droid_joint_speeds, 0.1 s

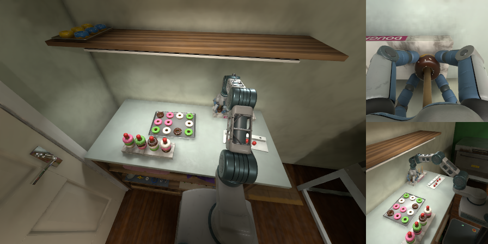R joints 1 1 50 63 0 59 -46, 764 -15 54, 15 -1 -99, 71 70 10, 51, tips 0 -33 157, 33 0 157, 0 37 157, -34 0 157. Torso joints 587. Base. Camera 18 174 707, 66 9 -75, 14 -99 0

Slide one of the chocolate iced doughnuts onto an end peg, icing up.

[0.00, 0.00, 0.02, 0.00, 0.00, -0.01, 0.00, 0.78, 0.000, -0.026, 0.015, 0.029, 0.000, 0.013, 0.005, 0.028, 0.011, -0.028, 0.000, 0.010, 0.000, 0.000, 0.000, 0.00]
